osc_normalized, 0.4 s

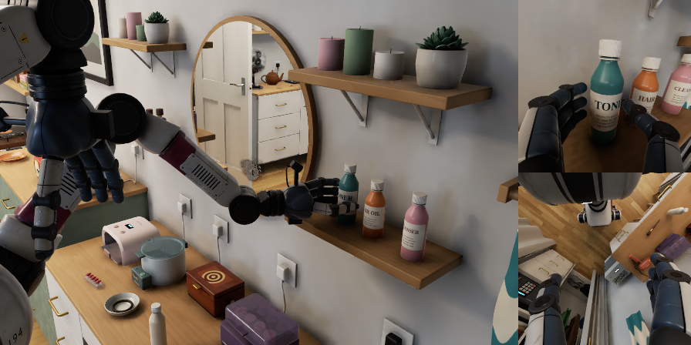R 315 47 235, 0 0 -100, 0 100 0, 126, tips 0 -75 145, 23 74 147, 0 74 147, -23 74 147. L 685 547 58, 97 26 -1, 26 -97 0, 53, tips 0 37 145, 23 -34 147, 0 -34 147, -23 -34 147. Camera 596 -452 487, -10 93 -35, 99 11 0

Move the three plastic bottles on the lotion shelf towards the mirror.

[0.000, 0.000, 0.000, 0.000, 0.000, 0.000, -1.00, 0.000, 0.000, 0.000, 0.000, 0.000, 0.000, 0.000, 0.000, 0.000, 0.000, 0.000, 0.000, 0.000, 0.000, 0.000, 0.000, 0.000, 0.000, 0.39, 0.000, -0.037, 0.000, 0.000, 0.033, 0.001, 0.000, 0.033, 0.000, 0.000, 0.033, 0.000]
